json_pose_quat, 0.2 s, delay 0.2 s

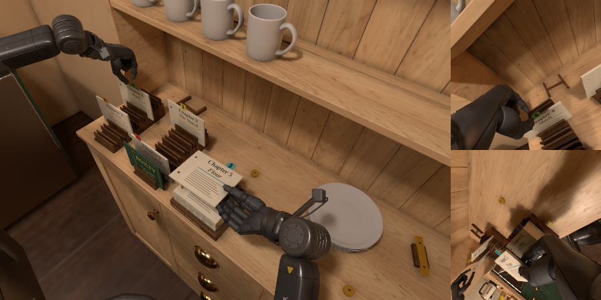R 479 -44 154, -12 99 7, 11 8 -99, 1, tips 15 38 124, 21 54 125, 4 53 125, -12 51 122, -28 50 110. L 507 460 184, 9 1 -100, -97 -21 -9, 5, tips 15 -33 124, 15 -62 126, 6 -43 74, -10 -41 66, -21 -39 60. Base. Camera 219 -300 726, 45 47 -76, 75 -66 3
{"right": {"position": [0.479, -0.044, 0.154], "rotation": [0.731, -0.677, -0.084, -0.001], "gripper": 0.001, "thumb": [0.015, 0.038, 0.124], "index": [0.021, 0.054, 0.125], "middle": [0.004, 0.053, 0.125], "ring": [-0.012, 0.051, 0.122], "little": [-0.028, 0.050, 0.110]}, "left": {"position": [0.507, 0.460, 0.184], "rotation": [0.033, -0.778, 0.627, -0.030], "gripper": 0.005, "thumb": [0.015, -0.033, 0.124], "index": [0.015, -0.062, 0.126], "middle": [0.006, -0.043, 0.074], "ring": [-0.010, -0.041, 0.066], "little": [-0.021, -0.039, 0.060]}, "base": [0.000, 0.000, 0.000]}

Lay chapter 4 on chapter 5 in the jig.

{"right": {"rotation": [0.731, -0.677, -0.085, -0.001], "gripper": 0.000, "thumb": [0.015, 0.052, 0.119], "index": [0.021, 0.046, 0.122], "middle": [0.004, 0.050, 0.124], "ring": [-0.012, 0.049, 0.121], "little": [-0.028, 0.051, 0.110]}, "left": {"position": [0.507, 0.461, 0.184], "rotation": [0.035, -0.778, 0.627, -0.030], "gripper": 0.006, "thumb": [0.015, -0.032, 0.124], "ring": [-0.010, -0.041, 0.065]}}
